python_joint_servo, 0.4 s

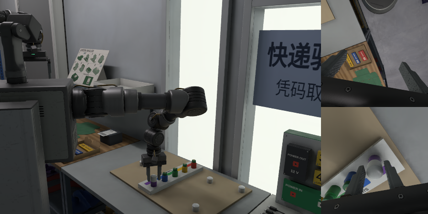R joints 72 95 -110 130 -58 -22 113, 216 -505 74, 0 0 -100, -9 100 0, 40. L joints 159 -5 -137 92 -28 67 -164, 457 27 540, 0 0 -100, 0 100 0, 110. Torso joints 804. Base. Camera -973 -303 737, 95 -19 -25, -19 -98 0
right.servo_j([1.259, 1.654, -1.926, 2.268, -1.012, -0.387, 1.973])
right.gripper.move(0.040)
left.servo_j([2.777, -0.084, -2.393, 1.610, -0.487, 1.164, -2.861])
left.gripper.move(0.110)
torso.move(0.804)
base.move(0.000, 0.000, 0.000)

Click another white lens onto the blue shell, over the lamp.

right.servo_j([1.306, 1.686, -1.892, 2.306, -1.095, -0.354, 2.004])
left.servo_j([2.778, -0.084, -2.393, 1.609, -0.487, 1.166, -2.861])
